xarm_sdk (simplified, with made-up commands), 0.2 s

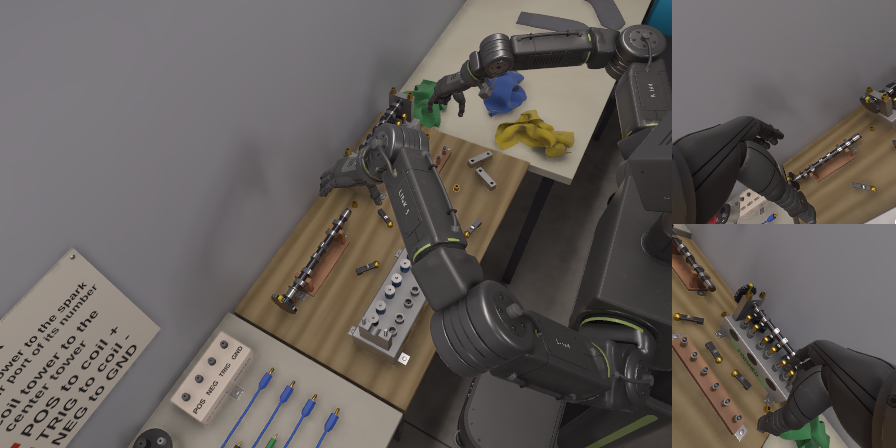R 533 -357 196, 0 0 -100, 98 19 0, 43, tips 13 1 105, 13 77 105, 5 36 63, -8 34 56, -18 33 50. L 565 85 374, 0 0 -100, -100 0 0, 81, tips 13 10 103, 18 -89 104, 3 -90 105, -11 -90 102, -24 -88 86. Base. Camera 275 560 1108, 33 -45 -83, -88 -46 -10
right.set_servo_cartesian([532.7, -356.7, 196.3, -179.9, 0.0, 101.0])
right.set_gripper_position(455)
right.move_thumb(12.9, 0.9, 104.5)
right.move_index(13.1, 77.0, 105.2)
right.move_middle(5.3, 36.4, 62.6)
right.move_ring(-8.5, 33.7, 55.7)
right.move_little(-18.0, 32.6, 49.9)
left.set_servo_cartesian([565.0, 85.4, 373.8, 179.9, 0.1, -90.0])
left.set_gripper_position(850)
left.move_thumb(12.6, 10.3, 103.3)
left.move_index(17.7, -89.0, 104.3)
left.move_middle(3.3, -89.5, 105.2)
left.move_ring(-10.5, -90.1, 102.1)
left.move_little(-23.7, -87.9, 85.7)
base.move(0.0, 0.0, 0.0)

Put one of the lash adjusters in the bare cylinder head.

right.set_servo_cartesian([531.6, -350.2, 138.3, -179.9, 0.0, 101.0])
right.set_gripper_position(284)
right.move_thumb(12.9, 12.9, 104.5)
right.move_index(13.1, 64.0, 105.2)
right.move_middle(5.3, 36.9, 62.6)
right.move_ring(-8.5, 33.8, 55.8)
right.move_little(-17.3, 32.6, 50.6)
left.set_servo_cartesian([565.1, 85.4, 373.7, 180.0, 0.1, -90.0])
